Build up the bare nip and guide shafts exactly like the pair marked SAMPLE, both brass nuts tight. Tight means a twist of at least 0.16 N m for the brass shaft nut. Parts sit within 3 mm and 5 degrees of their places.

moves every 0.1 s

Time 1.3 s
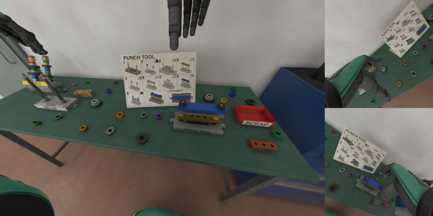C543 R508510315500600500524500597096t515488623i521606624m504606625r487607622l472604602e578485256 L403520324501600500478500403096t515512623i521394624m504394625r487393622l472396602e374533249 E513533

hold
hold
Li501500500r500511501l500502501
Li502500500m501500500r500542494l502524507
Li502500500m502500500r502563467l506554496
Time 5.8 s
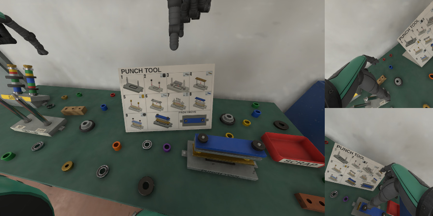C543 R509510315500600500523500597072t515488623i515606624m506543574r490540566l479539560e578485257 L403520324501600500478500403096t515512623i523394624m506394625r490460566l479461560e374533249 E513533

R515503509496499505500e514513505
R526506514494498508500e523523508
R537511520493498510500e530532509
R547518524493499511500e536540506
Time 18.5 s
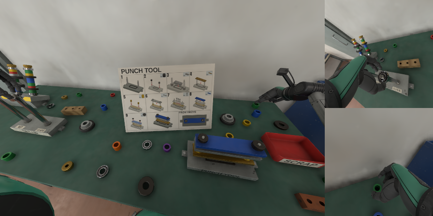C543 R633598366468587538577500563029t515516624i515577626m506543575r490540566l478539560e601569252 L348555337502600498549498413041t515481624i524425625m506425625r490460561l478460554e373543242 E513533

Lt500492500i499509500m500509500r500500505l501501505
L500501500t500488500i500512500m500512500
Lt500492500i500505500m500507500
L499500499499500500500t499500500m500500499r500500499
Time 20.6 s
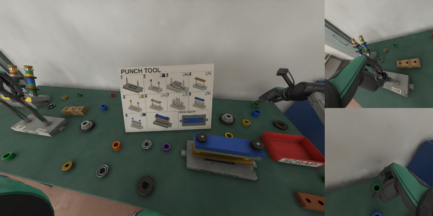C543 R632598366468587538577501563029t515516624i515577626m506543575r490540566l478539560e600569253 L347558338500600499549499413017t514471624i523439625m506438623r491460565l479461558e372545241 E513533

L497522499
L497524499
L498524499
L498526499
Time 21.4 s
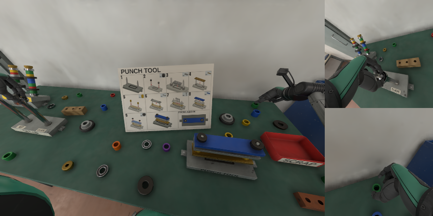C542 R632598366468587538577501563029t515516624i515577626m506543575r490540566l478539560e600569253 L347561338500600500549500413017t513471624i523439625m506438624r491460565l479461558e372545240 E513533

L497503499498499498500
L497500499502500495500
L498499498506500491500
L498498497509500488500
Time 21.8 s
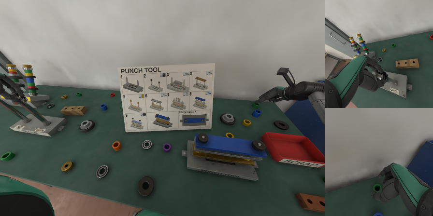C543 R633598366468587538577501563029t515516624i515577626m506543575r490540566l478539560e601569252 L348561336507600503549499413017t515471624i524439625m506439624r491460565l479461558e373546238 E513533

L498499498510500487500i500498500
L498500499511500487500i500497500m500499501r500500501l500500501
L499500499511500487500m500499501
L499500499508500490500i500499500m500498501
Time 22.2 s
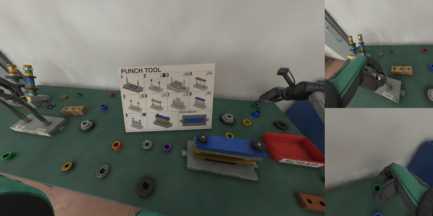C543 R633598366468587538577500563029t515516624i515577626m506543575r490540566l478539560e601569252 L348560337525595518549503413018t515470624i524437625m506437625r491460566l478461559e374551235 E513533

L499500499504500495500
L500500500
R500500500 Lt500501500i500499500m500498500
L500499500t500502500i500497500m500496500
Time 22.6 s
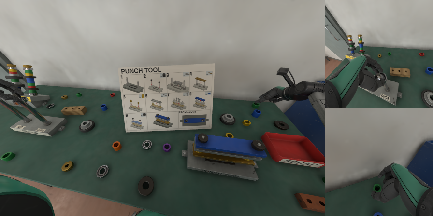C543 R633598366468587538577500563029t515516624i515577626m506543575r490540566l478539560e601569252 L348560337529593521550504413019t515470624i524436625m506436626r491460566l478461559e374552234 E513533

L500498500
L500497500m500499500
L500497500t500501500
hold
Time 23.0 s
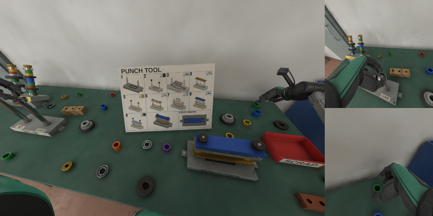C543 R633598366468587538577500563029t515516624i515577626m506543575r490540566l478539560e601569252 L348559337529593521550504413024t515472624i524434625m506433626r491460566l478461559e374552235 E513533

hold
hold
L500500500501500499500t500496500i500504500m500504500
L500500500502500498500t500499500i500501500m500501500
L500500499502501497500t500499500m500501500r500500499
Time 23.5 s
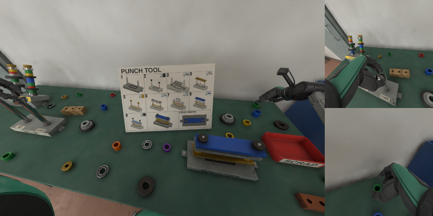C543 R633598366468587538577500563029t515516624i515577626m506543575r490540566l478539560e601569252 L348559337530593522550505413020t515471624i524435625m506435626r491460566l478461559e374552235 E513533

L500500499503501496500i500501500m500501500r499500500
L500501500503500496500t500499500
L499501500502500497500r500500499l501500499
L500503500r500500501l501500500
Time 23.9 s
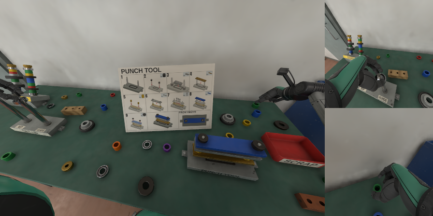C543 R633598366468587538577500563029t515516624i515577626m506543575r490540566l478539560e601569252 L348559337535590525549505413019t515470624i524436625m506436626r490460565l479461559e374553234 E513533

L500506500t500499500i500501500m500501500r500499500
L500508500t500499500i500502500m500502500r500500501l500500501
L500509499500500500500i500501500m500501500
L500512499t500499500r500500499l500500499
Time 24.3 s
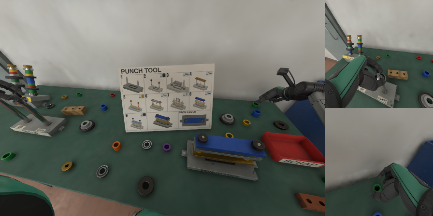C543 R633598366468587538577500563029t515516624i515577626m506543575r490540566l478539560e601569252 L348560337535590527549507413017t515469624i524438625m507437625r490460566l479461560e374554234 E513533

L500515500
L500518500
L499520500r500500499
L499520500
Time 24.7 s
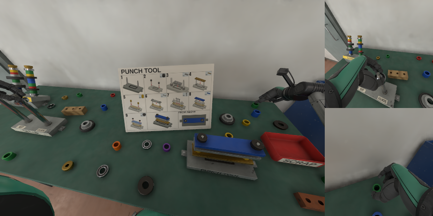C542 R633598366468587538577500563029t515516624i515577626m506543575r490540566l478539560e600569253 L347561338535589528549508413015t517467624i524438625m507436624r490460565l479461558e374555234 E513533

hold
hold
hold
L499522501
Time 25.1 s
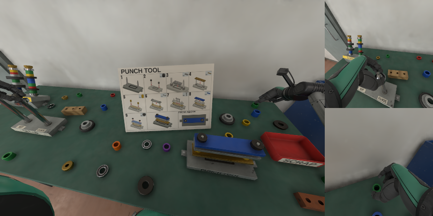C543 R632598366468587538577501563029t515516624i515577626m506543575r490540566l478539560e601569253 L347562338535589528549508413015t518467624i524438625m507436624r490460564l479461558e374555234 E513533

L499525501
L499528501
L499531501
L499533501
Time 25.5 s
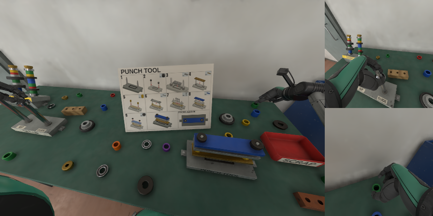C542 R632598366468586538577501563029t515516624i515577626m506543575r490540566l478539560e600569253 L347564338534589529549509413014t520466623i524438625m507437623r490460564l479461558e374556233 E513533

L499532501
L499533501
L499533500
L499534500
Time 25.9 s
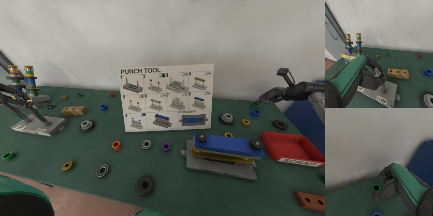C542 R632598366468586539577501563029t515516624i515577626m506543575r490540566l478539560e600569253 L347567338534589529549509413013t521466623i524438625m507437623r490460564l479461558e375558233 E513533

L499535500
L499535500e502505494
L499534500e501503494
L499534500
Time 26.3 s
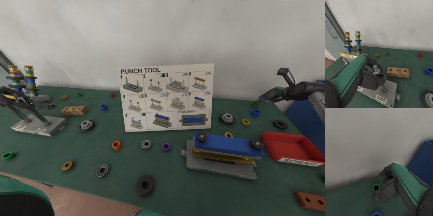C542 R632598366468586539577501563029t515516624i515577626m506543575r490540566l478539560e600569253 L347571338534589529549509413013t521466623i524438625m507437623r490460564l479461558e375558231 E513533

L499535500
L499535500
L499535500
L499536500
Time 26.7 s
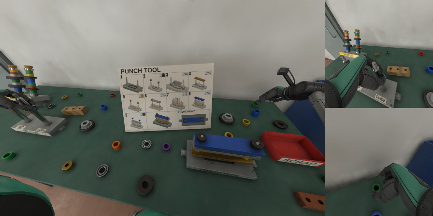C542 R632598366468586539577500563029t515516624i515577626m506543575r490540566l478539560e600569253 L347574338534589529549510413013t521466623i524438625m507438622r490460564l479461558e375559231 E513533

L499536500496500498500
L499537500
L499536500
L499536500
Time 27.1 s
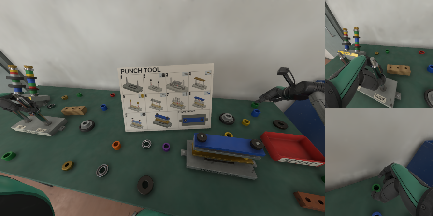C542 R632598366468586539577500563029t515516624i515577626m506543575r490540566l478539560e600569253 L347578338534589529549509413013t521466623i524438625m507438622r490460564l479461558e376560230 E513533

L499536500
L499536500
L500536499
L500536499
